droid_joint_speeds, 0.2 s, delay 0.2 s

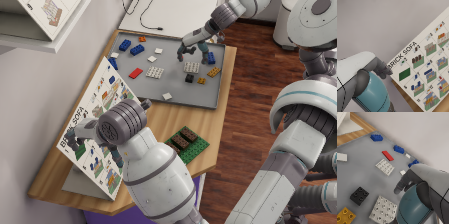R joints 134 59 -102 131 58 -63 62, 648 -138 54, -1 0 -100, 94 33 -1, 54, tips 22 7 153, 21 108 154, 9 54 93. L joints 53 76 27 108 79 -100 12, 578 605 303, 0 0 -100, -100 0 0, 119, tips 21 14 152, 30 -130 154, 6 -130 154. Torso joints 288. Base. Camera 107 1064 1183, 32 -58 -75, -87 -49 1

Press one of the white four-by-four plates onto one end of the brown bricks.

[0.00, 0.00, 0.00, 0.00, 0.00, 0.00, 0.00, 0.55, 0.000, 0.000, 0.000, 0.000, 0.000, 0.000, 0.000, 0.000, 0.000, 0.00, 0.00, 0.00, 0.00, 0.00, 0.00, 0.00, 0.00, 0.000, 0.000, 0.000, 0.000, 0.000, 0.000, 0.000, 0.000, 0.000, 0.000, 0.000, 0.000, 0.00]
